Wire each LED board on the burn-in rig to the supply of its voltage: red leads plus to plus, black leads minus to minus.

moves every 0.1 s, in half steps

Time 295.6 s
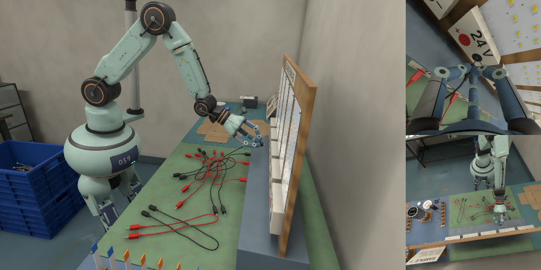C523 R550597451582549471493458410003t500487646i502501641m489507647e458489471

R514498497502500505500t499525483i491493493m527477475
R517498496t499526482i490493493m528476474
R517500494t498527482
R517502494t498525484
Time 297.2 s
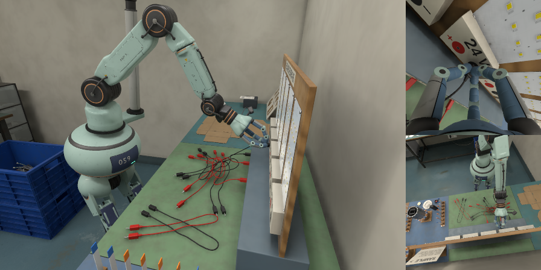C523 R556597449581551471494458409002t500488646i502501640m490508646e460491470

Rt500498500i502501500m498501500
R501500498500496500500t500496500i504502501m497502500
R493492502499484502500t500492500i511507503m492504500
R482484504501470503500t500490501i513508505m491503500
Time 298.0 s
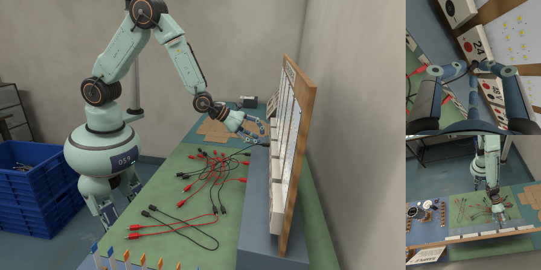C523 R548592454585553498524459412029t500477647i518510646m480512647e451484464

R453500540499462502500t500506498i494496498m507496497
R457510541500462504500t500504500i498499501m503498500
R459518542500462504500t500507497i492496496m508495496
R461524541501462503500t500499501i502501501m498501501
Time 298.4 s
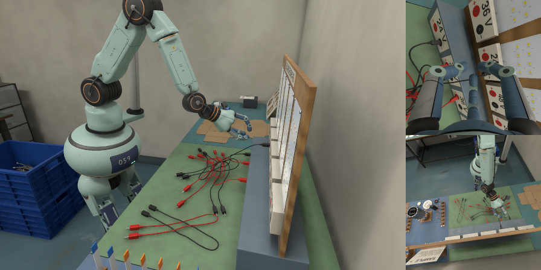C523 R539593462582555518545459421020t500482646i515509646m485509645e448482462

R463530542499462502500t500499501i502501501m498501501
R466536540499462502500
R466538539499462502500
R469540537499462504500
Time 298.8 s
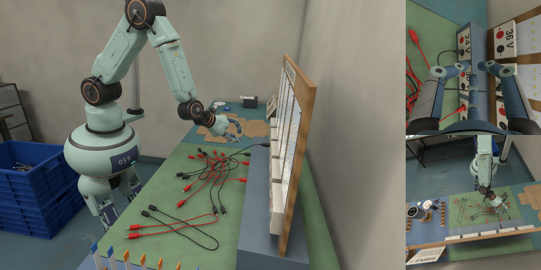C523 R531600471573556539566459437021t500481647i516509646m484509646e451486458

R470540536499462504500
R470542536499462502500
R470542534499462502500
R473544533499462502500
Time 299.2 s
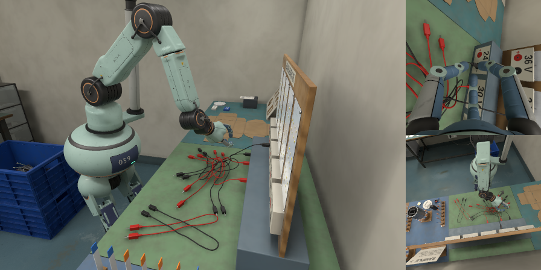C523 R523610481556558559583459461022t500481647i516509646m483509646e456492455

R473544533497464501500
R471544532497464501500
R472544530497462503500
R472544528497462503500
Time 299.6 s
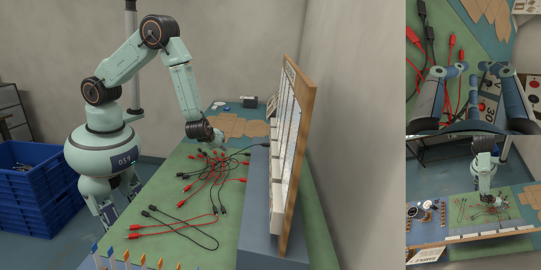C523 R516619488537560571591460487022t500481647i516509646m483509646e462501453

R478538526497464501500
R481532521497464501500
R490526515497464501500
R496520511497466501500
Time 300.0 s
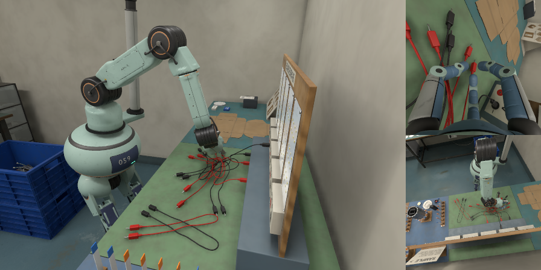C523 R511627493516561577591460513022t500481647i516509646m483509646e468508454

R498510506498478499500
hold
R500500500500500500500
hold
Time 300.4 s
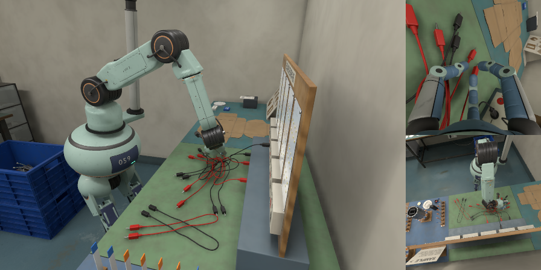C523 R510628494509562578589460522022t500481647i516509646m483509646e469510455

R501504503
R500518517499498502500
R497532531501496503500
R499532532
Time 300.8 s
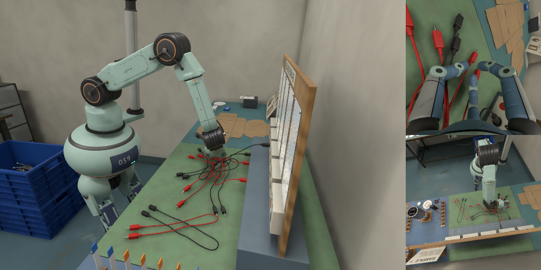C523 R510631496507562578589461523022t500481647i516509646m483509646e471513456

R502526524
R502516522
R502508524499500502500
R502502524t500499500
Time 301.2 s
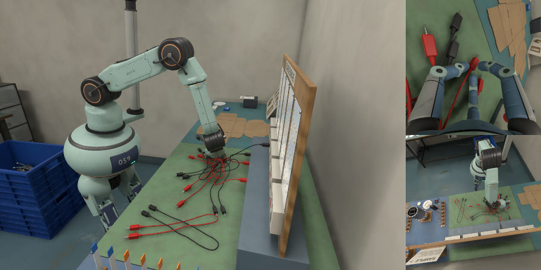C523 R510636502506562578590462523021t500483646i516509646m484509646e474516459

R502502522
R503504516t500498500
R500506511t500503501i496498500m503498501
R501508509t500503501
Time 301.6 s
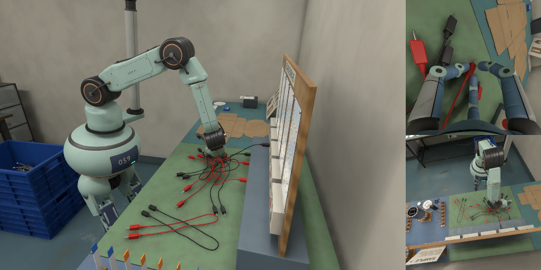C523 R511636506506562578590462523019t500484645i516509647m485510646e474516461

R500508504m503498501
R501510503t500497501i496497500m498499500
R501510503t500499501i498498500m500497500
R501510503t500502499i495497497m505494497
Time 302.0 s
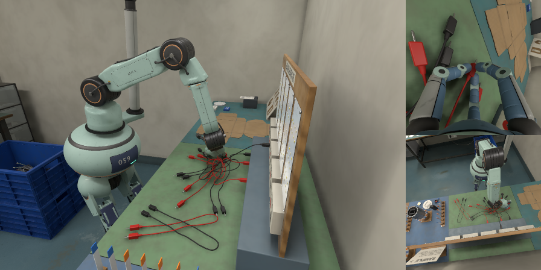C523 R511636506506562578590462523012t500487645i511506647m487510647e475517461

Rt500506497i491495494m510491494
Rt500508496i488494492m513488491
Ri492495495m512488492
R503502499i492496495
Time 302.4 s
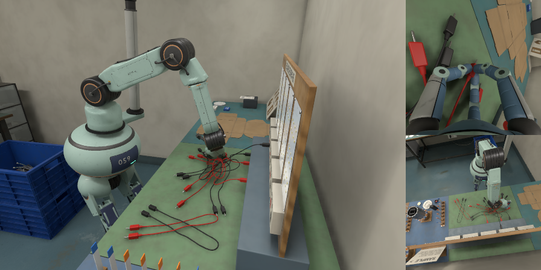C523 R510637506506562579590462523007t500489644i508504644m489510646e475517461

R501492496
R500480494
R499474491t500507497i497499499m509490494
R500482494t500506498i500501501m507492496
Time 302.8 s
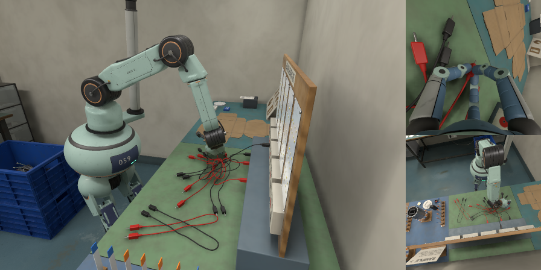C523 R511633505506562578590462523006t500488645i505503642m489509646e473514461

R501494498
Rm508491495
hold
R500500500501502498500t500508495i498498498m510489493
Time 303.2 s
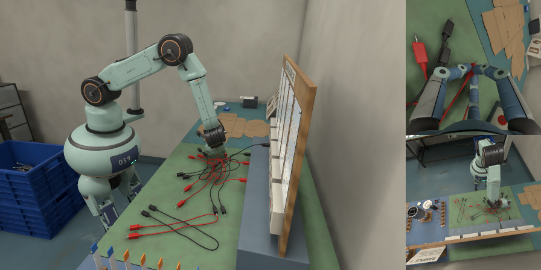C523 R511632505506562578590462523007t500487646i506504643m488509646e473513461

R501496498503516499500t500514492i491494494m516486488
R501494498504530500500t500516491i489493492m519484486
R505494498504534500500t500516491m520484486
R510496495504536500500
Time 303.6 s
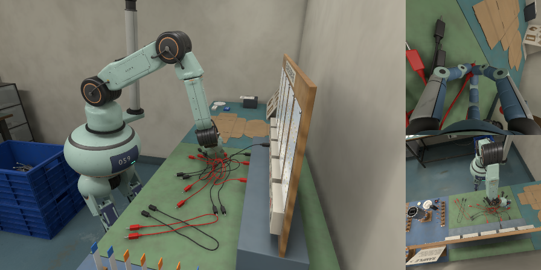C523 R512631504520560577592461506005t500488645i504502642m489508646e471511460

R514496497504536500500i491494494m519484486
R518496498503538497500
R522496500503536497500t500517490
R525496501505536498500m519483485
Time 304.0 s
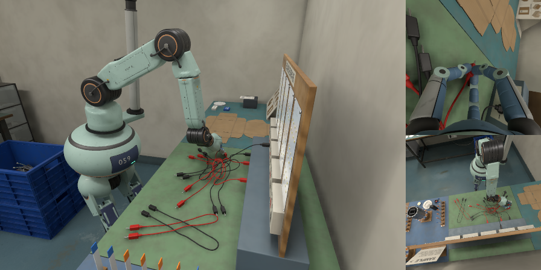C523 R517630504542557570589460479005t500488646i504502642m489508646e471509461

R527494502503538497500
R529494502503538497500t499518489i490493493m520482484
R529494502503536497500t499520487i488492491m523481481
R529496502503536497500t499518489i491494493m520482484
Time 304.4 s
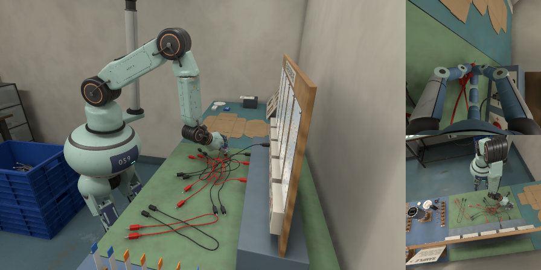C523 R523629504561555558579460454004t500488645i504502642m489508646e472509466

R530494500502538494500t499520487i488492491m522480481
R530494500502538494500t499522486i486490489m525479478
R530496499501538496500t499523485i484490488m526478476
R529498496501536496500t499523485i485490488
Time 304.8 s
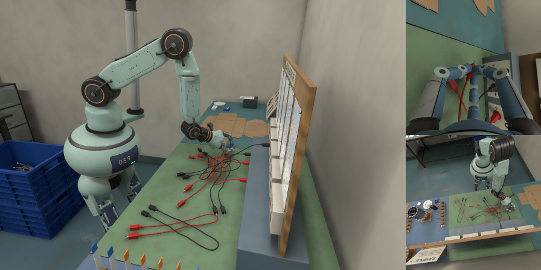C523 R531628503576552539562459434004t500488645i504502642m489508646e473509474

R529498496502536494500t499523484
R529500496502538494500t499523484
R527500495500538496500
R525500497500538496500t499523485i486490489m526477476
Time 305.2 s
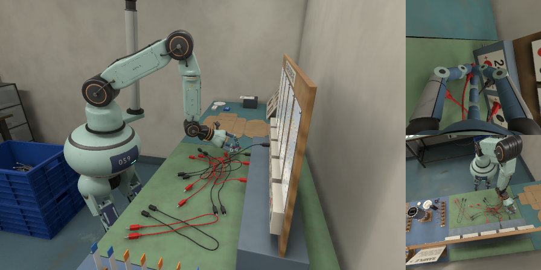C523 R536628501585549520543458420003t500489645i504502642m489508646e475510483

R522500498500538494500
R518500496500538494500
R516500497500538496500t499523485i487491490m527477475
R515500501498538495500
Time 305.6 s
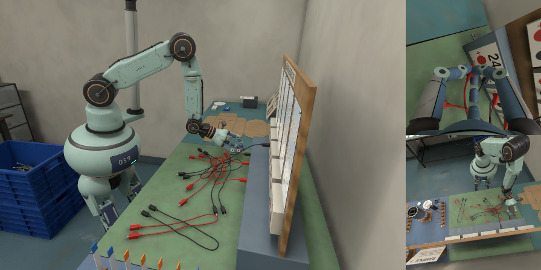C523 R541628499589546493515457411003t500489645i504502642m489508646e476513494

R514502503498538495500
R511502504500536496500
R506500502499522497500t500522487i480489483m528482477
R501500503498508499500
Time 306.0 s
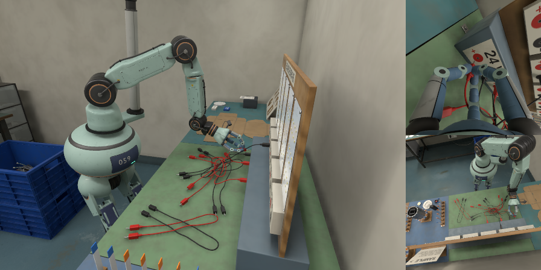C523 R543628499586543473494456410003t500489645i504502642m489508646e475516503

Rt500519489i483490485m526483480
Rt500515492i488493491m520485486
hold
R502500501
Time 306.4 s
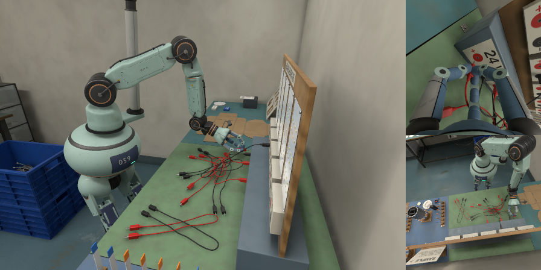C523 R543628499585543471492455411004t500489645i503502642m490509646e475516504

hold
R502500501
hold
hold
hold
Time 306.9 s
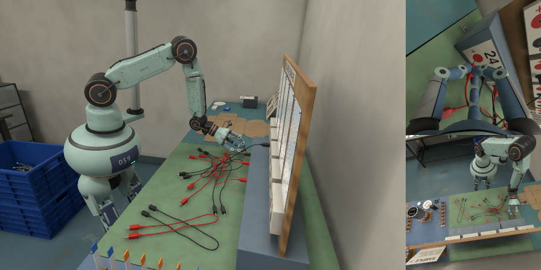C523 R543628499586543471492455411004t500488645i503502642m490509646e475516504

hold
hold
hold
hold
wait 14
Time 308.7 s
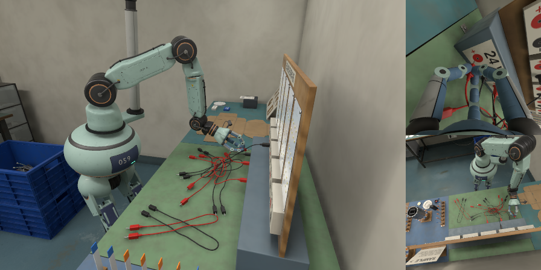C523 R543628499586543471492455411004t500488645i503502642m490509646e475516504

R500500500501502498500
R502498501500510496500
R504498501498516493500
R506500500498510493500t500517491i487492490m522484484
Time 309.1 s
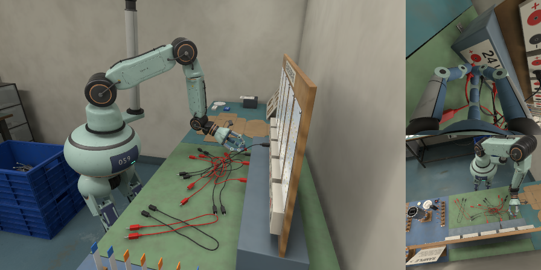C523 R544628499585540465484455412004t500489645i503502642m490509646e475517506

R511500498t500516492i488493491m520485486
R515498495t500516491m521485485
R515500495i487492490
R517502496
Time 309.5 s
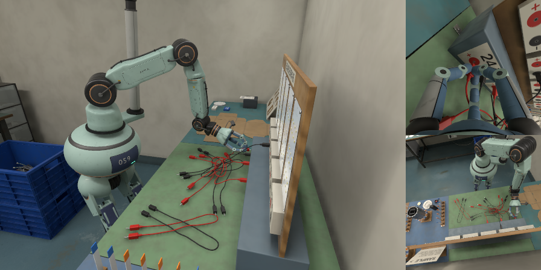C523 R546628498585539464484455412004t500489645i503502642m490510646e476519506

R521502495t500517490i486491489m522484483
R526502493t500519489i483490487m525482481
R528502493t500521487i481489485m528481478
Rt500522486i481488484m529480476
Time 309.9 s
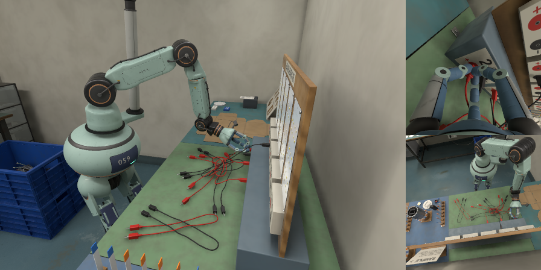C523 R550627497585539464484455412002t500490645i502502641m490510646e477520505

hold
R504504500
R497504501
R496504500
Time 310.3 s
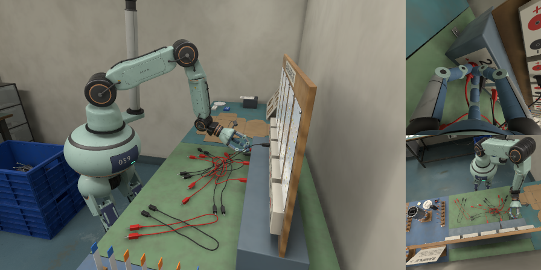C523 R549628497585539464484455412002t500490645i502502641m491510646e477519505

hold
hold
R500504500t500511494i489493492m515488490
R503504499t500499500i499500500m501500500
R500502500t500498500i502501500m498501500
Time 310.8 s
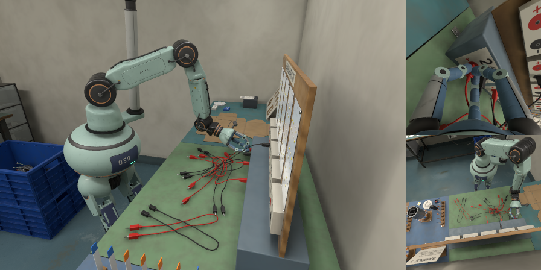C523 R549628497585539464484455412004t500488645i502502642m490511647e477520505

R500500500499504502500t500496500i504502501m497502500
R496490499501516503500t500491500i512506502m492503499
R491476496501528503500t500489501i515508504m490502500
R486464492501534503500m493500500
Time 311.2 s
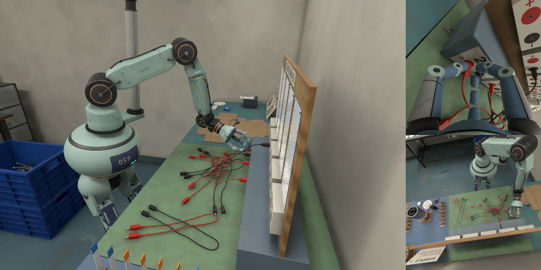C523 R548624496578540453472455415024t500478646i514508644m482513646e475518508

R482456487503536503500t500497501i508504503
R476454478503538503500m500498500
R472452472503538503500t500504500i499499501m503497500
R469456469503538503500t500504500
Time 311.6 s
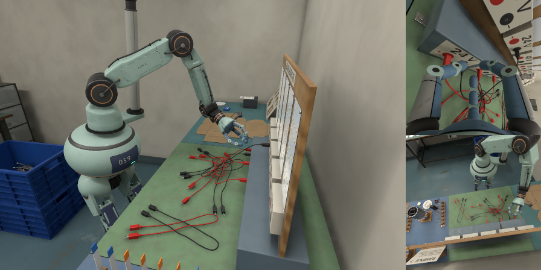C523 R542614490562543434450457425027t500479646i518510646m481511646e471510510

R467460464503538503500t500506498i493496497m507496497
R464468461501536503500t500502500i499499500m502499500
R462472458501538503500t500506498i492495497m508495497
R461478455503538503500t500498501i502501501m497501501
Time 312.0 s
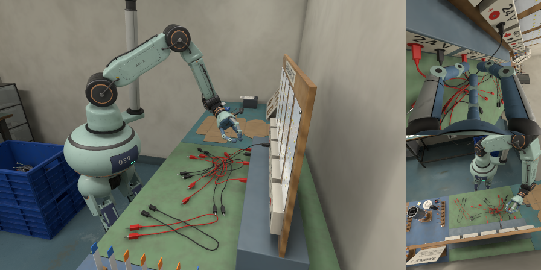C523 R533608482541546421433457440015t500484645i513507645m487508645e468505508

R460484453504538501500t500498501m498501501
R458490452504538501500i504503502m496502502
R457496454503538503500
R457498454501538503500
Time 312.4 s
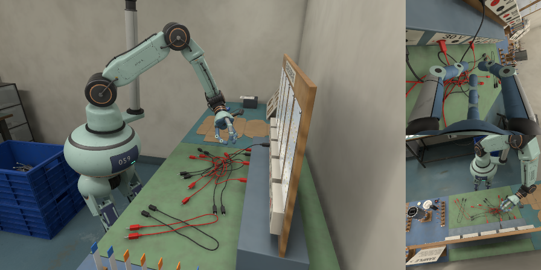C523 R523606471517549414419457460022t500481646i516510647m483509646e468503504

R457502454502536501500
R458506452504536500500
R460508453504536501500
R460510453504538501500
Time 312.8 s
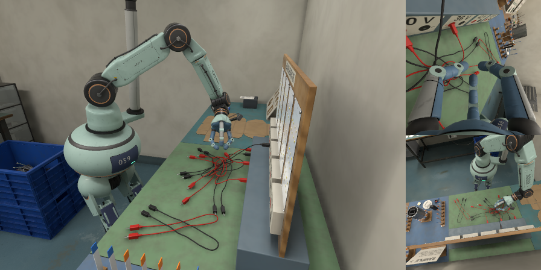C523 R513607461493551414411458482022t500481647i516510647m483509647e470504498

R460512453504538500500
R458512452503536499500
R458514452502536501500
R460516453504536500500
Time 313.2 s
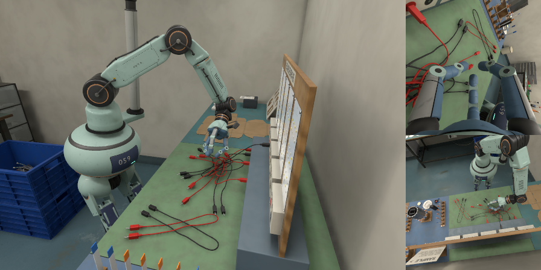C523 R504610450470553421409458506022t500481647i516510647m483509647e472506490

R462516454504536500500
R460518453503536499500
R460518453503536499500
R463518452503536499500
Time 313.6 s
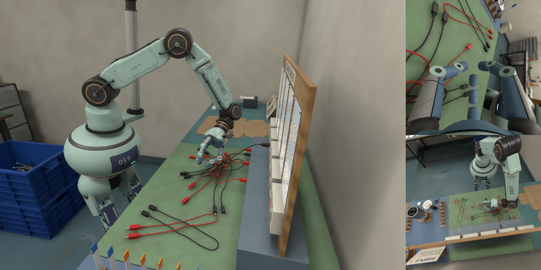C523 R495614441453555431413459527022t500481646i516510647m483509647e474509480

R461520451503536499500
R461520451503536497500
R463518450503536497500
R461518449503536499500
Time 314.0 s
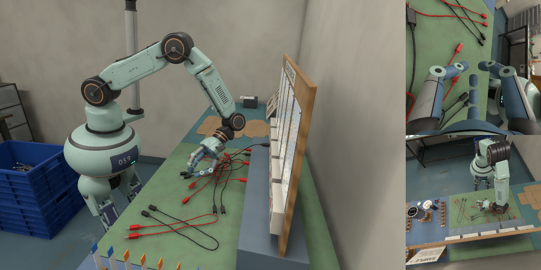C523 R485619430435558450424459551022t500481646i516510647m483509647e474512468

R461518449503536499500
R461518449501536496500
R462518447501536496500
R462518447501536496500
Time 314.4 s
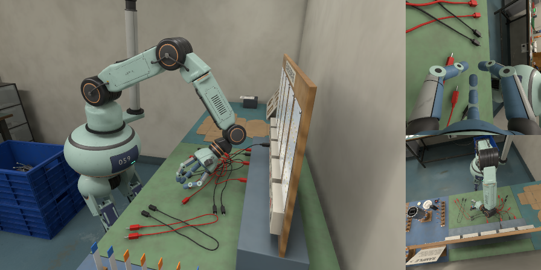C523 R478622420426559468438460568022t500481646i516510647m483509647e472516455

R463516445501536496500
R465514446501534498500
R464514448501536498500
R468512454501536496500
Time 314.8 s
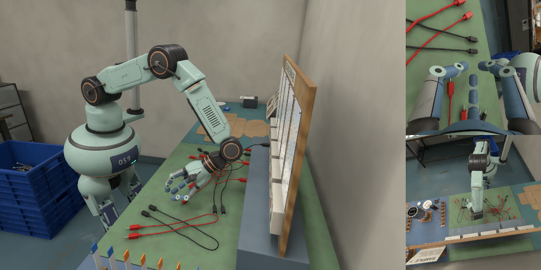C523 R469626408421561493461460583022t500481647i516510647m483509647e468521442

R472510460501534496500
R480508469499536497500
R486508480499534497500
R493504491501520498500
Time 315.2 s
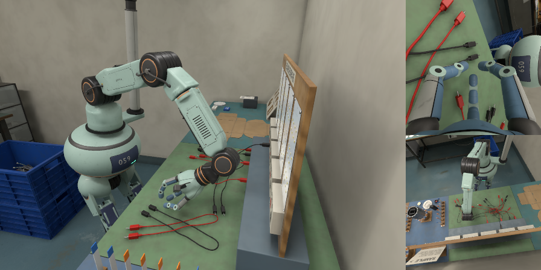C523 R465628403424563512482461590022t500481647i516510647m483509647e464526432

hold
hold
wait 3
R498500499
hold
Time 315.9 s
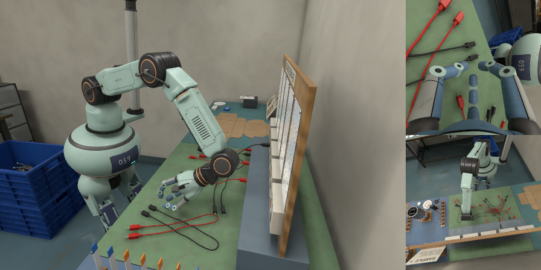C523 R465628403424563513483460590022t500481647i516510647m483509647e463526431

hold
hold
R473508503
R448518506
R453524506
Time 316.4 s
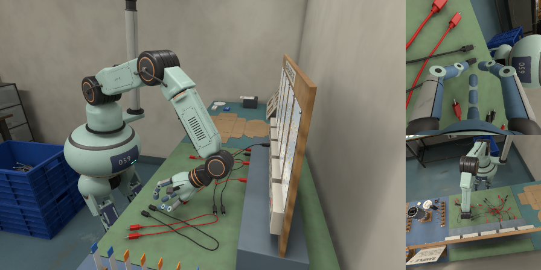C523 R459630403424563513483460590022t500481647i516510647m483509647e462524430

R470528506
R479528505
R482520502
R487512501
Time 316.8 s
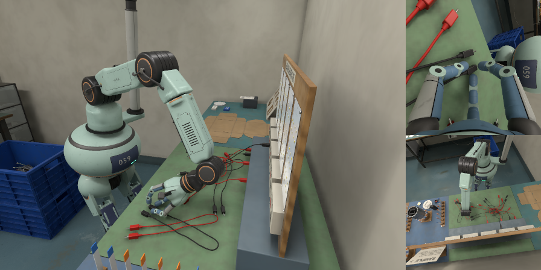C523 R453635404423563513483460590022t500481647i516510647m483509647e461525429

R489508502t500505500i496497500m504498500
R493506502
R497506501t500503501i495497500m504498500
R500506500t500497501i495497500m499500500
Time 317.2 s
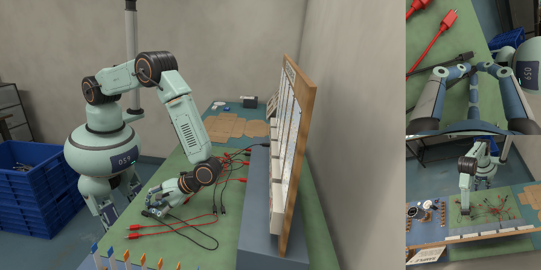C523 R452636404424563513483461590014t500486646i513507647m486510647e461525428

R499508502t500500499i497499498m503496498
R499508502t500504498i493496495m508493495
R499508502t500508497i490494493m513490493
Rt500508497i490494494m512489492
